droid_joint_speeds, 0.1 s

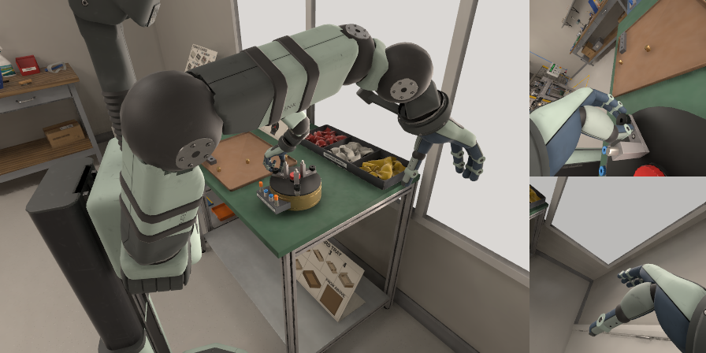R joints 168 24 26 92 45 -36 -29, 525 -249 458, 0 0 -100, 100 0 0, 81, tips 13 -10 103, 18 89 104, 3 89 105, -11 90 102. L joints 121 9 -7 90 41 -51 107, 420 409 108, 0 0 -100, 83 -56 0, 19, tips 13 -23 105, 20 -54 105, 5 -55 105, -8 -34 55. Torso joints 797. Base. Camera 181 -625 762, 16 83 -54, 97 -23 -7

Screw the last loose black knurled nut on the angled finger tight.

[0.00, 0.00, 0.00, 0.00, 0.00, 0.00, 0.00, 0.00, 0.000, 0.000, 0.000, 0.000, 0.000, 0.000, 0.000, 0.000, 0.000, 0.000, 0.000, 0.000, 0.29, -0.28, -0.11, 0.82, -0.32, 1.23, -0.81, 0.98, 0.008, -0.094, -0.039, -0.005, 0.045, -0.020, -0.005, 0.048, -0.023, 0.000, 0.000, -0.010, 0.000, 0.000, 0.000, 0.00]
